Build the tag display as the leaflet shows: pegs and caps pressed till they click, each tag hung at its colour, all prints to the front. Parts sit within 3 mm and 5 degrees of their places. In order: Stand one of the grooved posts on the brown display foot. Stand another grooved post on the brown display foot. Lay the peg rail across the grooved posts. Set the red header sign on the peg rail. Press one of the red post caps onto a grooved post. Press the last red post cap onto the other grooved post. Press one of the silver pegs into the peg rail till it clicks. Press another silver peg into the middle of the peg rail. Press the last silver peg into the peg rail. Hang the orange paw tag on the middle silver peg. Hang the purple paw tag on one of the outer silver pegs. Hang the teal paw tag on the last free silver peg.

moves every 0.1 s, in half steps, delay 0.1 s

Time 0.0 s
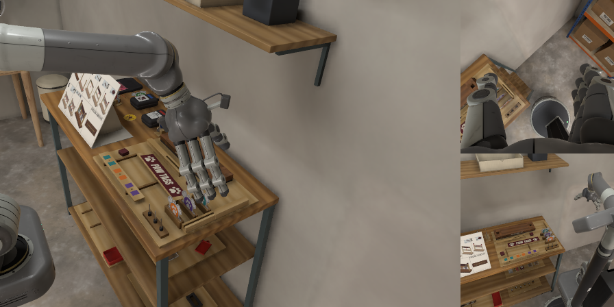C535 R503632420552585496485504401152t500408676i530590678m500590678r470590678e372576397

hold
R500496500
R500484500e500484500
R500468500e500466500
R500454500e500458500
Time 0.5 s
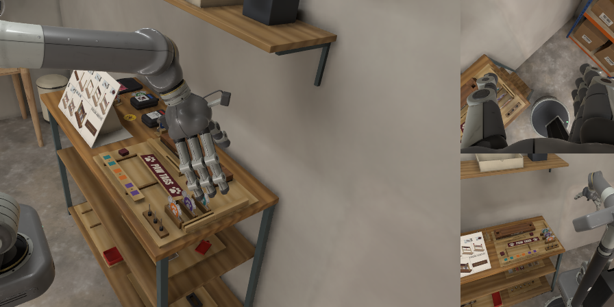C535 R503628420552585496485504401152t500408676i530590678m500590678r470590678e372572397

R500450500e500458500
R500452500e500458500
R500456500e500458500
R500458500e500460500
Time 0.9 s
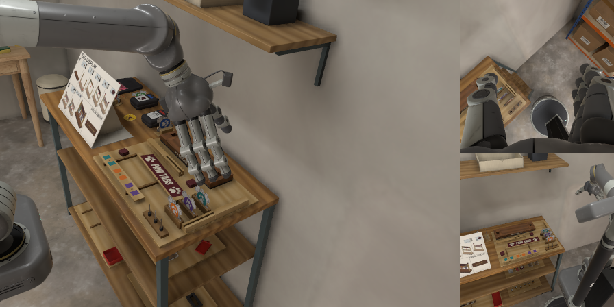C535 R503618420552585496485504401152t500408676i530590678m500590678r470590678e372563397

R500462500e500460500
R500462500e500460500
R501462499e500460500
R501470499e500460500
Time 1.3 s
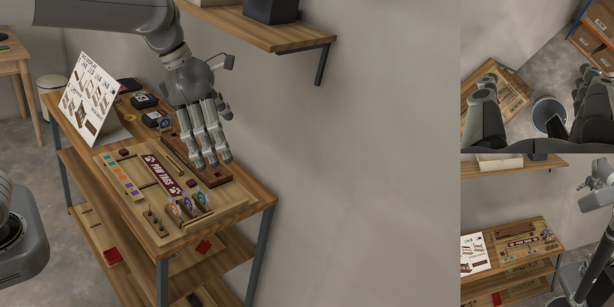C535 R503609420552585496485504401152t500408676i530590678m500590678r470590678e372554397

R500486500e500472500
hold
hold
hold
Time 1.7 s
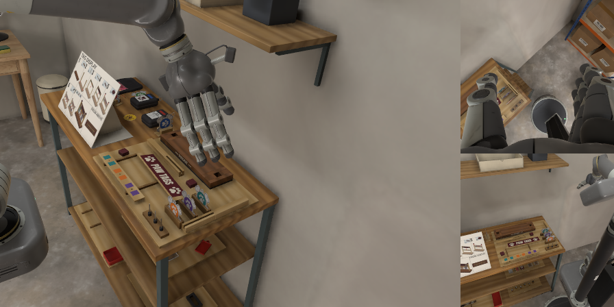C535 R503607420552585496485504401152t500408676i530590678m500590678r470590678e372551397

hold
hold
B500500503
B500500509
B500500518
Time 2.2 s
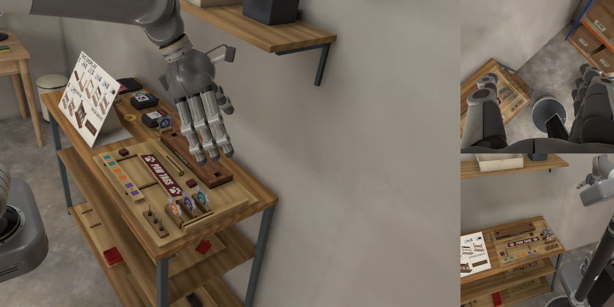C535 R503607421552585496486504401152t500408676i530590678m500590678r470590678e372551397

B501500526
B501500534
B501500540
R499498501 B501500547
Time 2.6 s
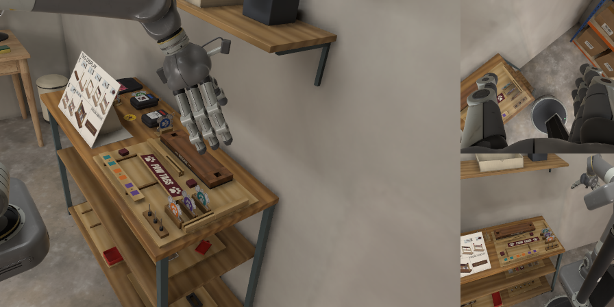C535 R500607435552585501495504400152t500408676i530590678m500590678r470590678e371551398

R499498501 B501500553
B501500560
R498500501 B501500565
R498500501 B501500569
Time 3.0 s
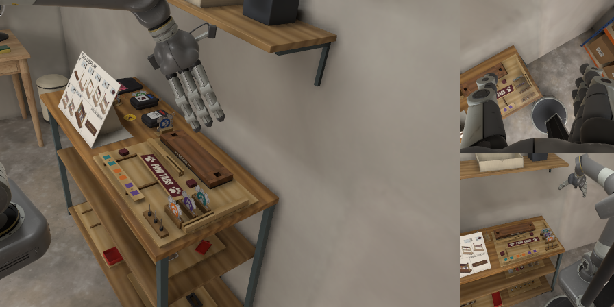C535 R490607459551585511513504401152t500408676i530590678m500590678r470590678e370551400

B502500573
B502500577
B502500579
B501500581
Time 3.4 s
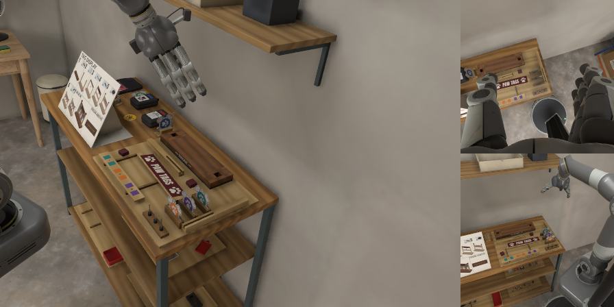C535 R471607487547585522536504407152t500408676i530590678m500590678r470590678e369551402

B501500582
B502500582
B502500582
B502500581
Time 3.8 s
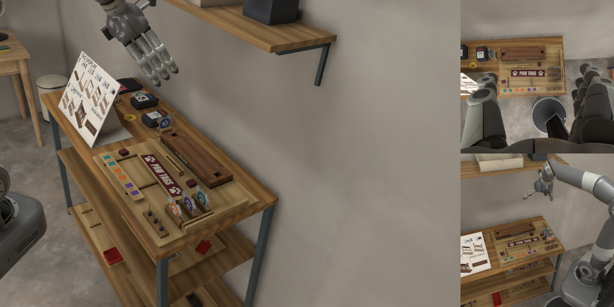C535 R444607511540585533558504419152t500408676i530590678m500590678r470590678e367551403

B501500579
B501500576
B502500572
B502500568
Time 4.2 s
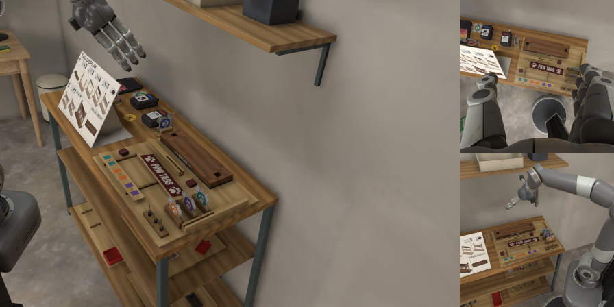C535 R415607527532585542575504434152t500408676i530590678m500590678r470590678e364551404

B501500563
B501500558
B501500552
R502500501 B501500545
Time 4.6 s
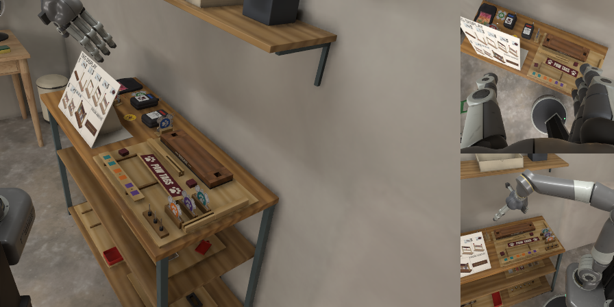C535 R390607534524585547586504449152t500408676i530590678m500590678r470590678e362551404

B501500538
B501500531
B501500524
R502500501 B500500516
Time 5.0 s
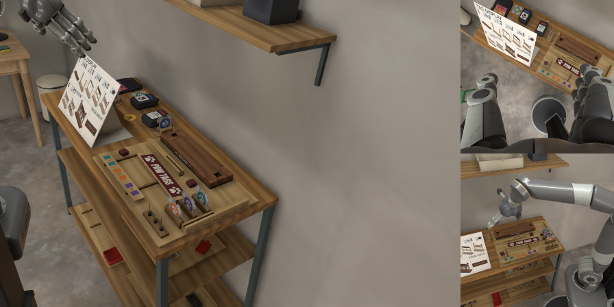C535 R376607537519585549591504458152t500408676i530590678m500590678r470590678e361551404

R503500499 B500500508
B505500502
B518500500
R499502506 B533500500
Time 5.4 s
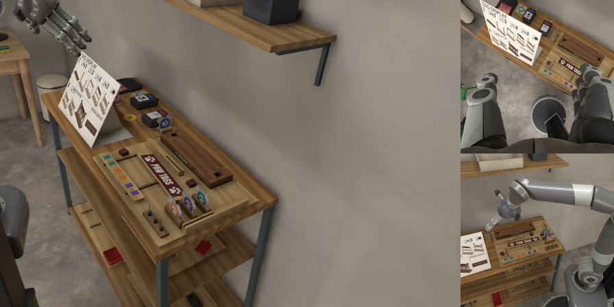C535 R374607538518585550591505459152t500408676i530590678m500590678r470590678e360551407

B545500500
B550500500
B548500500
B539500500
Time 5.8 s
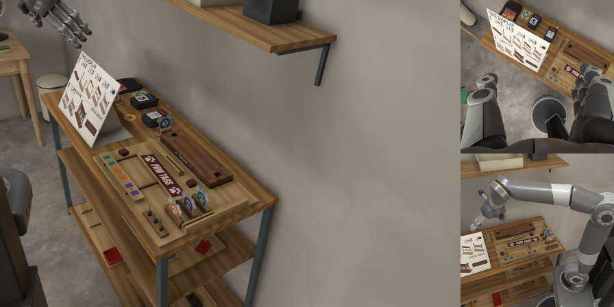C535 R367607560518585549591504459152t500408676i530590678m500590678r470590678e354551427

B525500500
B510500499
B501500493
B499500482
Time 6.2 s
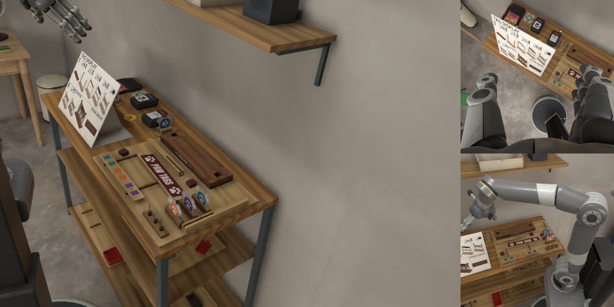C535 R366607566519585549591504458152t500408676i530590678m500590678r470590678e352551433

B501500469
R503502504 B502500459
B503500450
B503500441
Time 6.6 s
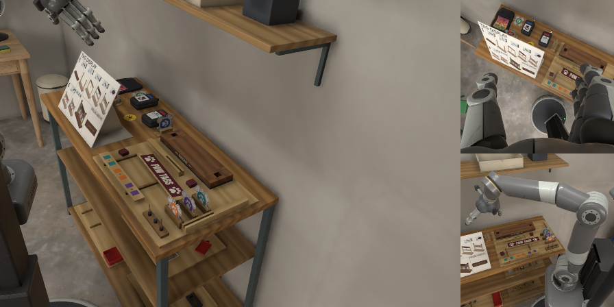C535 R383607564524585546585504448152t500408676i530590678m500590678r470590678e353551434

B504500434
B504500429
R502500500 B504500426
B504500423
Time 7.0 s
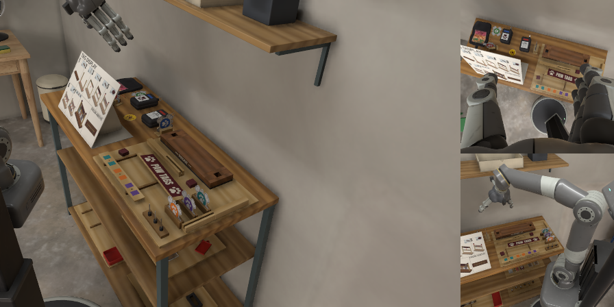C535 R412607557533585540572504431152t500408676i530590678m500590678r470590678e355551436

B504500422
B504500423
B504500427
B504500432
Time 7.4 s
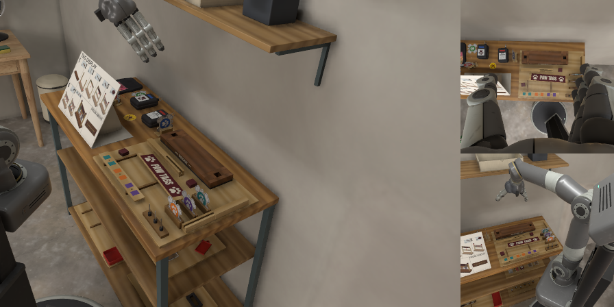C535 R441607542542585531554504416152t500408676i530590678m500590678r470590678e358551437

B503500438
R498500500 B503500445
B503500454
B502500464
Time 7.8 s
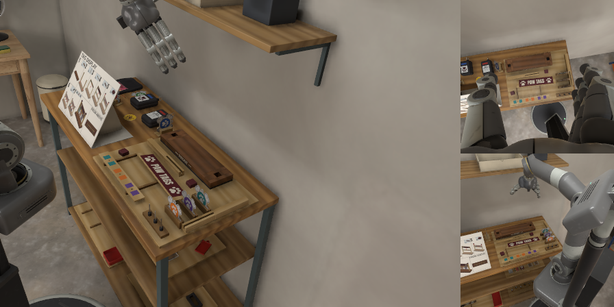C535 R460607527546585524539504408152t500408676i530590678m500590678r470590678e360551438

R499500502 B501500475
B501500486
R498500501
hold
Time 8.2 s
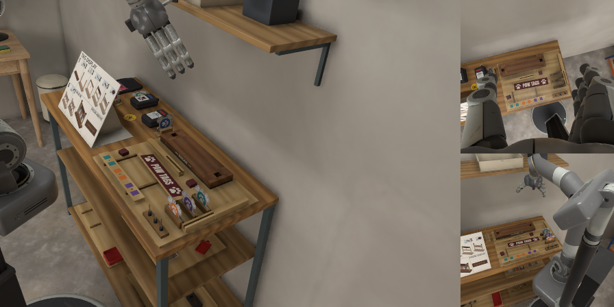C535 R465607522548585522535504406152t500408676i530590678m500590678r470590678e361551438

hold
hold
R500500500
hold
hold
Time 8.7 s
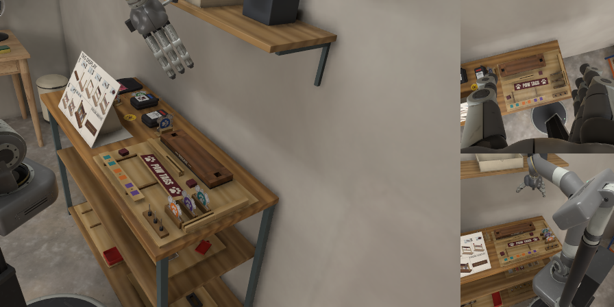C535 R464607522548585522535504406152t500408676i530590678m500590678r470590678e361551438

hold
E493500
E471500
E439500
E408500
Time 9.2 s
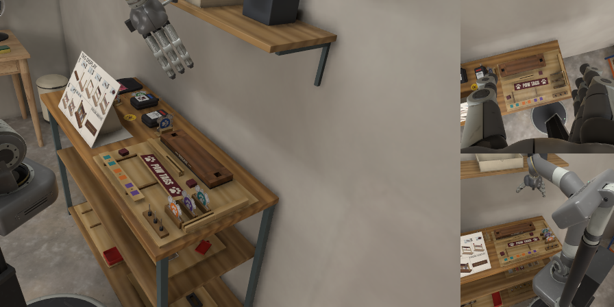C535 R464607522548585522535504406152t500408676i530590678m500590678r470590678e361551438

E388500
E386500
E402500
E434500
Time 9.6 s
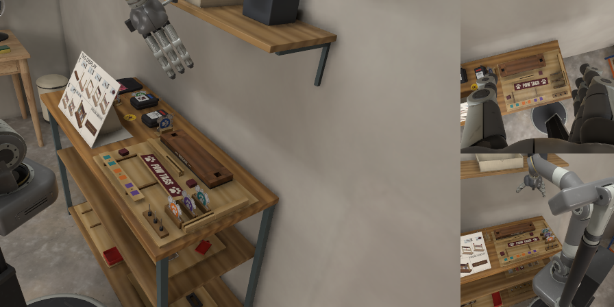C535 R464607522548585522535504406152t500408676i530590678m500590678r470590678e361551438

hold
hold
hold
hold
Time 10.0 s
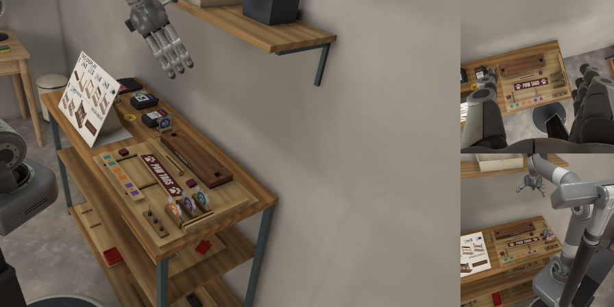C535 R464607522548585522535504406152t500408676i530590678m500590678r470590678e361551438

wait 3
Ri500504499r500504499
Ri500514494r500514494
Ri500522488r500522488
Ri500520488r500520488
Ri500516489r500516489
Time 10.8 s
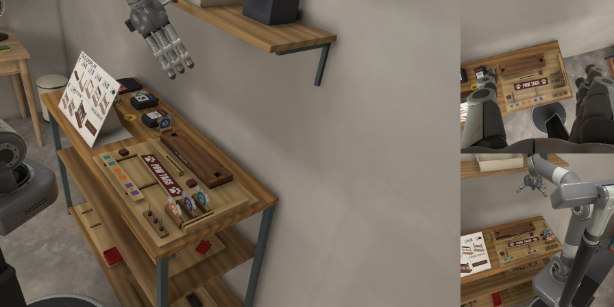C535 R464607522548585522535504406152t500407676i530607670m500590678r470607670e361551438

Ri500514489r500514489
hold
hold
R501504498497494501500t500502500m500499500
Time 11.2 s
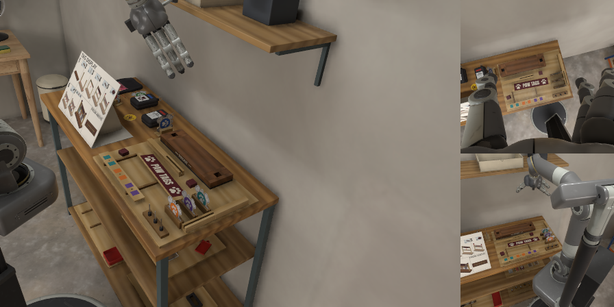C535 R464607522548585522535504406152t500407676i530623658m500590678r470623658e361551438

R501508498494488499500t500510500m500490500
R505514496489480498500t500512500i500501499m500488500r500501499
R509522494484472500500t500511499m500489499
R512530491479464499500t500509499m500490499
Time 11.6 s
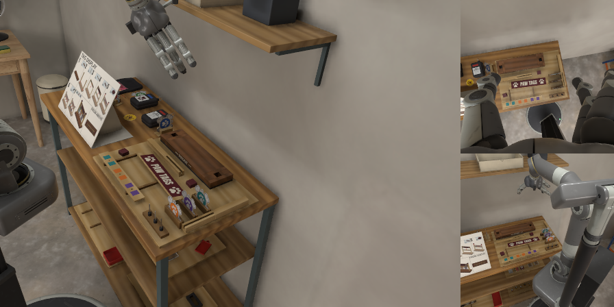C535 R465610521546586522546498411138t500418676i530624657m500579679r470624657e362551439

R517538487478460498500t500507500m500489500
R520542486479458497500t500506500m500488500
R524544484479458497500t500507500m500488500
R524548484478458498500t500507500m500488500
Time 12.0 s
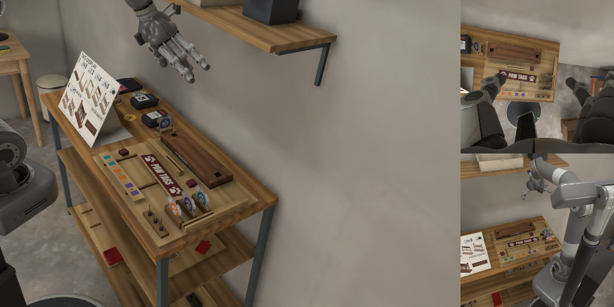C535 R469618519541589520570484431116t500426676i530625657m500565678r470625657e365551442

R524548484479460499500t500508500m500488500
R525548482482460499500t500508499m500488500
R525548482482460499500t500509500m500488500
R526550481482460499500t500509500m500488500
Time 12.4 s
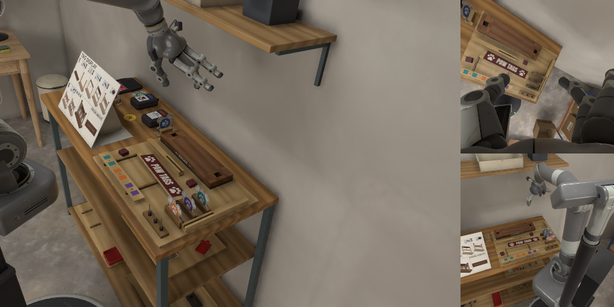C535 R474629515536592519588474459093t500435676i530625657m500551678r470625657e370551447

R526550483484460500500t500510500m500488500
R526550483485460498500t500510500m500488500
R526550483485458498500t500510500m500488500
R525552482484458500500t500510500m500489500
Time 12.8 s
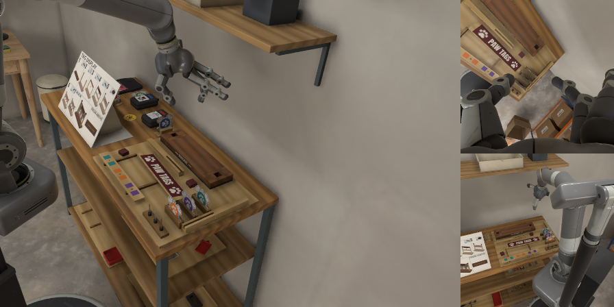C535 R480640511531594517595470492068t500445676i530625657m500536678r470625657e376552452

R527552482486460501500t500511500m500495500
R527552482487460499500t500512500m500496500
R527552482487460499500t500512500
R527552482488458500500t500512500
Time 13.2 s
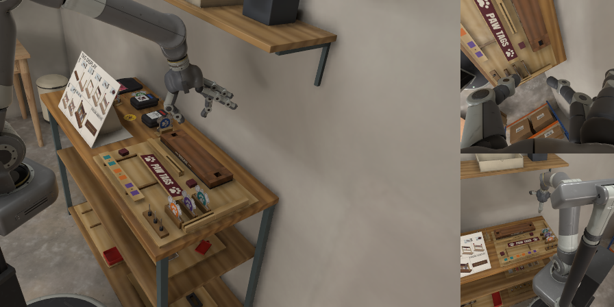C535 R486652507526595515592471525048t500458676i530625657m500528678r470625657e385554457

R527552482488458500500t500501500m500498500
R529554480488456500500t500510497i500497503m500483494r500497503
R527554482488456500500t500504500i500500501m500499500r500500501
R530556481488456500500t500505500m500504501
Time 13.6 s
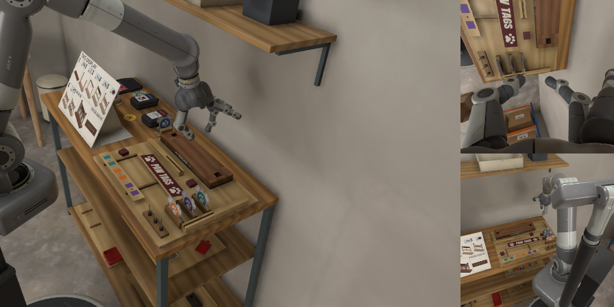C535 R492664503520597514579475557029t500467675i530624658m500519675r470624658e395558462

R530556481490454501500t500501500m500504502
R531558479490452501500t500502500i500501499m500504501r500501499
R530560481490452501500
R530560481492452502500
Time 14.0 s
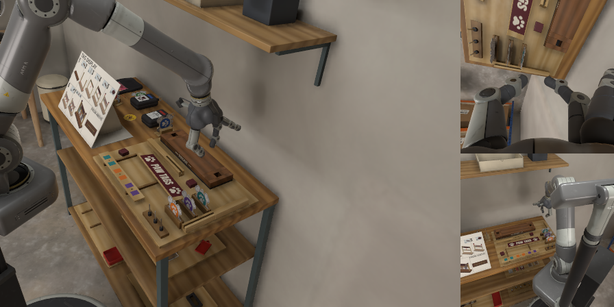C535 R498677499514598512554482582032t500469675i530624658m500525678r470624658e407564464

R530560481492452502500
R530558481493450500500
R530558481495450501500
R527558482495450501500
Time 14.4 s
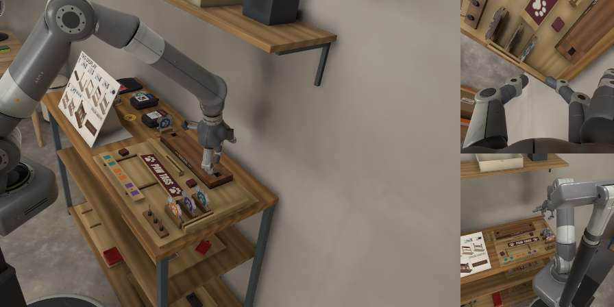C535 R505690494508599510519488597033t500470675i530623658m500526678r470623658e420571463

R527558482495450501500
R526556483496452502500
R525554485496450502500
R523550486496450502500
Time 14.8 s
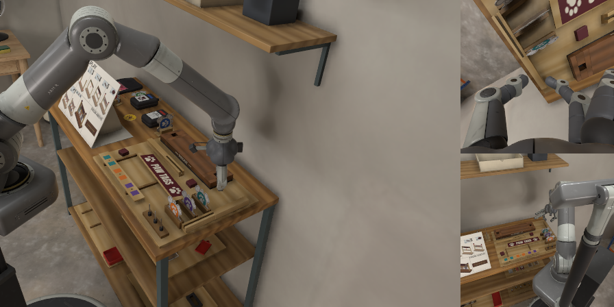C535 R511703491502600509482492598033t500470675i530623658m500527678r470623658e431581461

R519548488498452503500
R516540493498456503500
R513532494499464502500
R507522497499474502500
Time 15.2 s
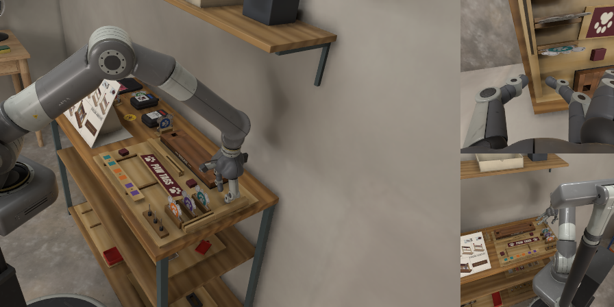C535 R515712488497600507449493585033t500470675i530623658m500527678r470623658e439589459

R502512497500484500500
R500506500500492500500
R500502500
hold
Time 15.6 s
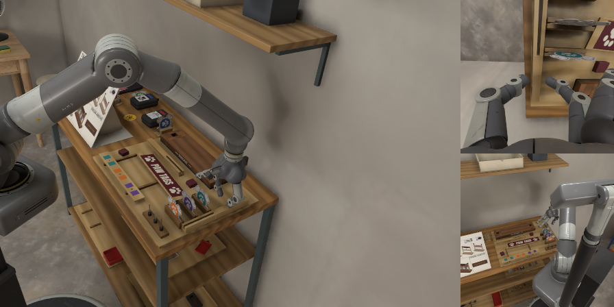C535 R515715488495600506440492579033t500470675i530623658m500527678r470623658e441591458

hold
R498506499
R497514501
R499526502
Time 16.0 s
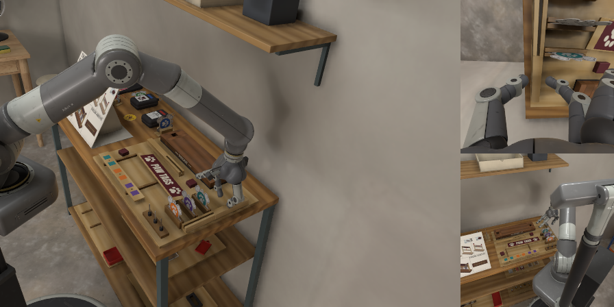C535 R515717488495600506440492580033t500470675i530623658m500527678r470623658e441592458

R499534502
R499540502
R498538503
R498532503
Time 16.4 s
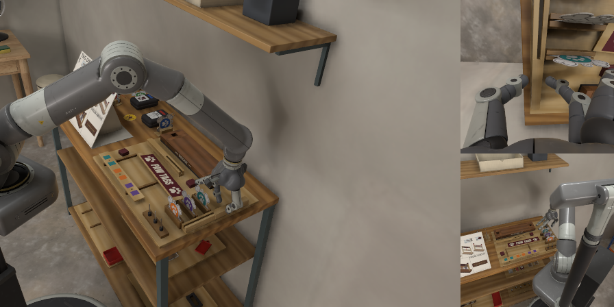C535 R515725488495600506440492580033t500470675i530623658m500527678r470623658e444596459

R497524501
R498514499
R500508500
R499504502
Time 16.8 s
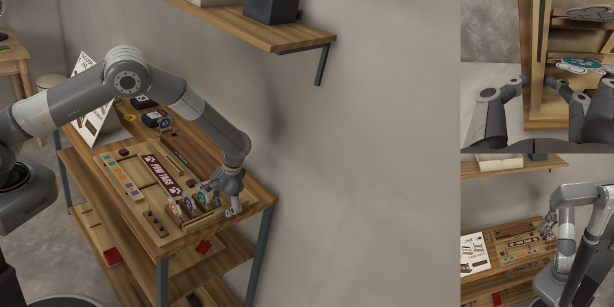C535 R515729488495600506440493580033t500470675i530623658m500527678r470623658e445598459

hold
hold
hold
Rt500504500m500495500
hold
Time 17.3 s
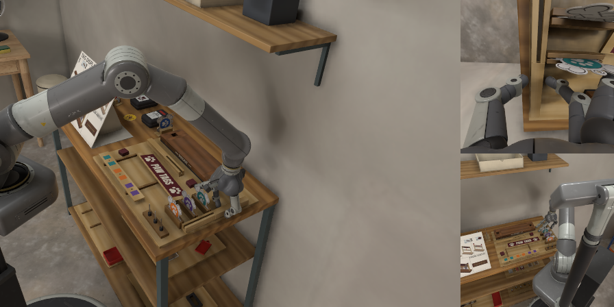C535 R515729489495600506440493580032t500471675i530623658m500526678r470623658e445598459

Rt500504500m500495500
Rt500504500m500495500
Rt500504500m500495500
Rt500504500m500495500
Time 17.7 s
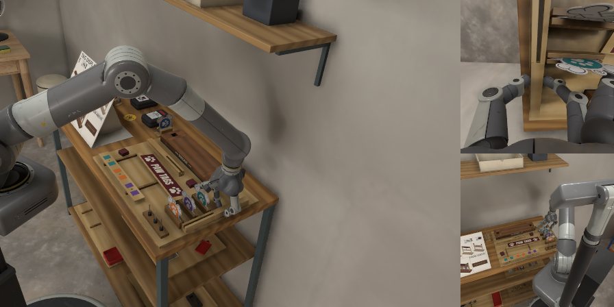C535 R515729489495600506440493580021t500476676i530623658m500520678r470623658e445598459

Rt500507498i500500499m500488496r500500499
Rt500523490i500498502m500465481r500498502
Rt500537480i500495505m500447463r500495505
Rt500540476i500493506m500444457r500493506
Rt500540477i500492506m500443458r500492506
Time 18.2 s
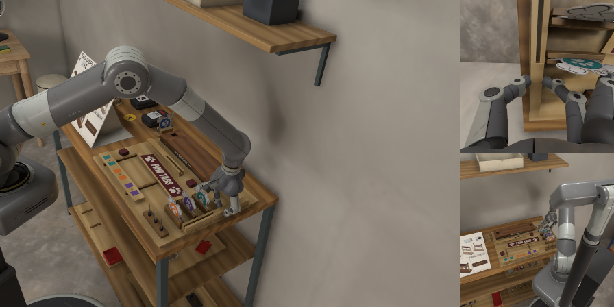C535 R515729489495600506440493580017t500478675i530618663m500518677r470618663e445598459

Ri500492506r500492506
R500496500i500493505r500493505
R500492500i500494504r500494504
R501482498
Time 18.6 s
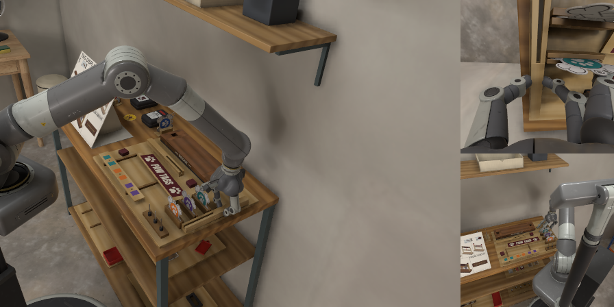C535 R515728489495600506440493580016t500478674i530609669m500518677r470609669e445598459

R502466497
R503450495i500497501r500498501
R504436493
R504428493i500496502r500497501
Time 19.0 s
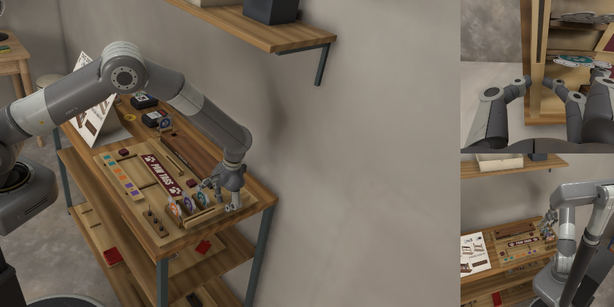C535 R515720488495600506440493579016t500478674i530605672m500518677r470605672e442592458

R505422491i500494503r500497502
R504424498502502501500i500494503r500496502
R498428508
R486436527504504505500i500496502m500443457
